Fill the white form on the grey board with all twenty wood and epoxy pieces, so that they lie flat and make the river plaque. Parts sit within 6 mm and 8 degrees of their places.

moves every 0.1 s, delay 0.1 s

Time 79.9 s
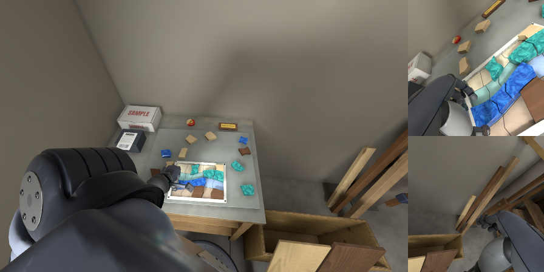C550 R638576258500600500565500576096t515488623i521606624m504606625r487607622l472604602e619566168 L468670330500600500494500400038t515490624i515416625m507457571r490460562l478461556e410614247 E540550

L487490528500468500500r500500502e519522522
L484496534500461500500r500500502l501500502e528528529
L483499536500458500500m500500501r500500502e531528537
L483500537500457501500r500500502l500500502e538527540
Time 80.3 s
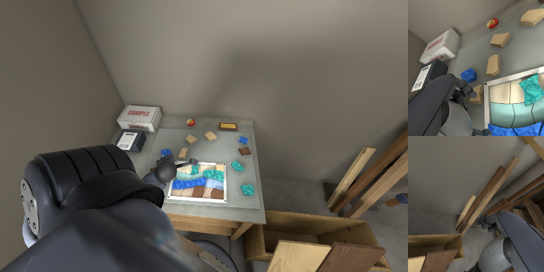C550 R638576258500600500565500576096t515488623i521606624m504606625r487607622l472604602e619566168 L461667343501600500546500411042t515492624i515415625m507457574r490460564l479461558e420624259 E540550

L482500538499457501500r500500502e537522546
L483501537499457500500l500500501e538517549
L482500537500457501500e542513549
L483501535500459501500e543508547
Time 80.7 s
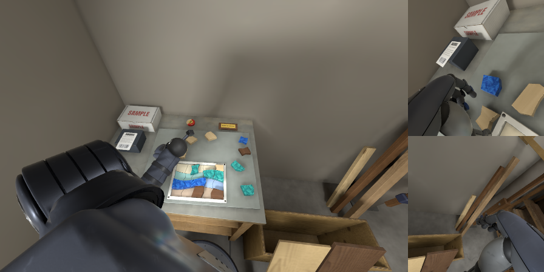C550 R638576258500600500565500576096t515488623i521606624m504606625r487607622l472604602e619566168 L454668360500600500591500458042t515492624i515415625m507457574r490460566l478461560e438633279 E540550

L485502533500462500500e539502547
L488503526500470500500
L491503517500480501500
L495502508500489501500
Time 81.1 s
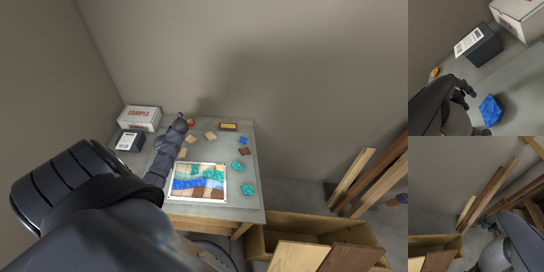C550 R638576257500600500565500576096t515488623i521606624m504606625r487607622l472604602e619566168 L448669371500600500600500502042t515492624i515415625m507457574r490460566l478461560e451632294 E540550

L498501503
hold
hold
L501506500
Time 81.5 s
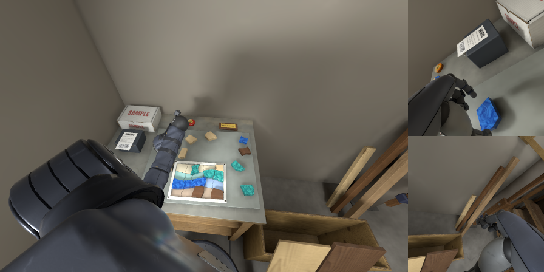C550 R638576258500600500565500576096t515488623i521606624m504606625r487607622l472604602e619566168 L448669372500600500600500506042t515492624i515415625m507457574r490460566l478461560e452632296 E540550

L501512500
L501515500
L500514500t500496500i500503500
L500511500t500495500i500506500
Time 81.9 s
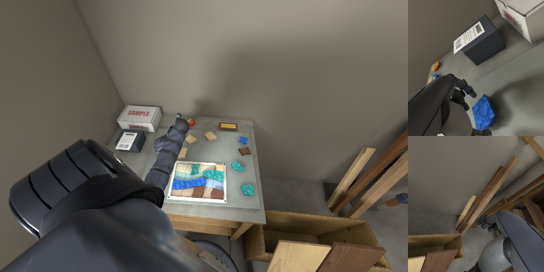C550 R638576258500600500565500576096t515488623i521606624m504606625r487607622l472604602e619566168 L448675372500600500600500505041t515491624i515415625m507457574r490460566l478461560e453632295 E540550

L500507499t500497500i500504500
Lt500496500i500505500
L500501500t500496500i500505500
Li500505500
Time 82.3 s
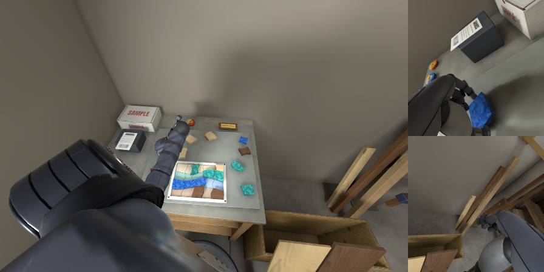C550 R638576258500600500565500576096t515488623i521606624m504606625r487607622l472604602e619566168 L448677372500600500600500505033t515487624i515421625m507457574r490460566l478461560e453632295 E540550

Li500503500
Lt500490499i501510499m500500498r500500498l501500498
Lt501482497i502517497m500500497r500500497
Lt501480497i502519497m500500497r500500497l501500497
L499499500t501478497i502521496m500500497r500500497
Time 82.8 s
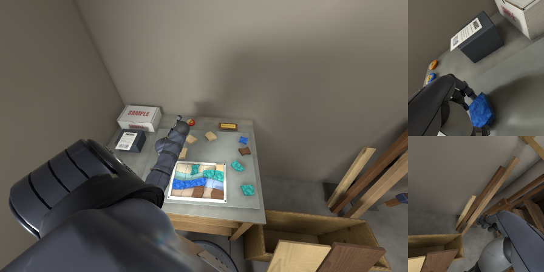C550 R638576258500600500565500576096t515488623i521606624m504606625r487607622l472604602e619566168 L448677372500600500600500505030t515485624i515423625m507457572r490460564l479461558e453632295 E540550

L499493500m500500497r500500497l501500497
L500486499500501500500m500500497r500500497
L504482497500506500500t502479496i503521496m500500497r500500497l500500498
L509483494500513500500m500500497r500499497l500500498
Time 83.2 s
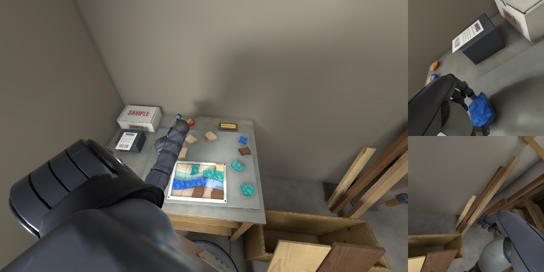C550 R638576258500600500565500576096t515488623i521606624m504606625r487607622l472604602e619566168 L448674372500600500600500505030t515485625i514423625m507457569r490460561l479461555e453632295 E540550

L516488490500523500500e482502482
L521494487500532500500m500500497r500499498l500499498e474501476
L524498484500538500500e470499473
L526500482500540500500e468497473
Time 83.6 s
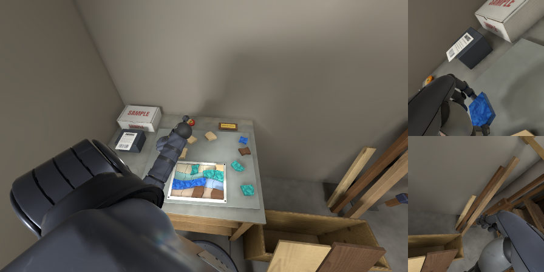C550 R638576258500600500565500576096t515488623i521606624m504606625r487607622l472604602e619566168 L456669367500600500594500466030t515485624i515423625m507456565r490459557l479460552e442633285 E540550

L527500482500541499500m500499499r499499499l500499499e465493477
L528500483500541499500e463489483
L528500483500541500500e463486489
L527500483500541500500r500498499l500499500e462484494
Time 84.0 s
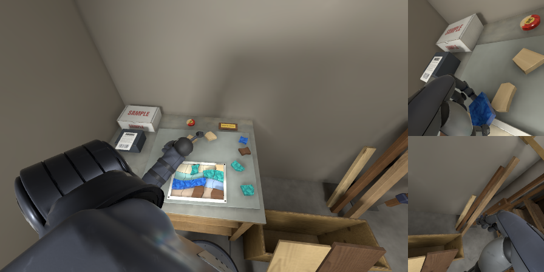C550 R638576258500600500565500576096t515488623i521606624m504606625r487607622l472604602e619566168 L468669359499600500557500418030t515485624i515423625m507456563r490458556l478459551e427629277 E540550

L527500483500541499500e462481501
L527500483500541499500e463479508
L527500483500541499500e466477516
L527500483499541499500e469475523
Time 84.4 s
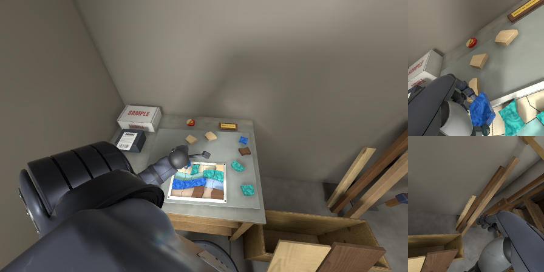C550 R638576258500600500565500576096t515488623i521606624m504606625r487607622l472604602e619566168 L480669351499600500498500400030t515485624i515423625m507456563r490457556l478458551e411620281 E540550

L527500484499541499500e473473531
L527499484500541499500e478472538
L527499484500541499500e484471545
L527499485500541499500e492471550
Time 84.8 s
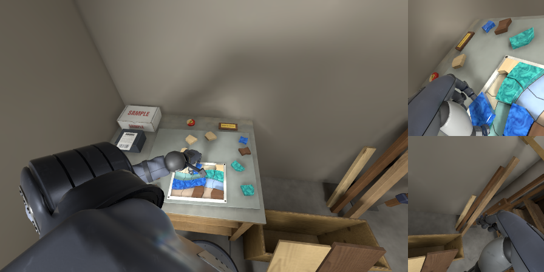C550 R638576258500600500565500576096t515488623i521606624m504606625r487607622l472604602e619566168 L492669343499600500440500420030t515485624i515423625m507456563r490457556l478458551e402609296 E540550

L527500485500541500500e501472552
L527500485500540500500
L527499486500540499500
L526500487499540499500
